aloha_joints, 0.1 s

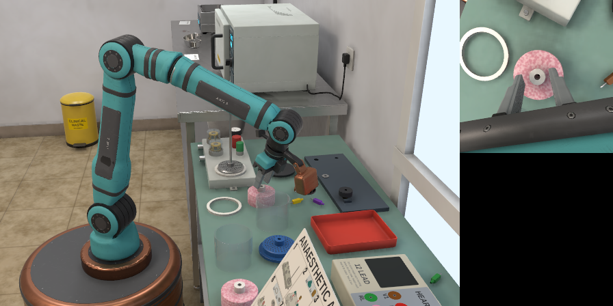R joints 15 6 106 8 88 20, 608 -111 74, -30 22 -93, 59 81 0, 38. Base. Camera 685 -1605 849, -11 90 -41, 99 11 -1
[0.256, 0.103, 1.850, 0.140, 1.544, 0.346, 0.35, 0.000, 0.000, 0.000]

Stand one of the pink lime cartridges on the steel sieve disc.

[0.257, 0.112, 1.871, 0.141, 1.513, 0.342, 0.35, 0.000, 0.000, 0.000]
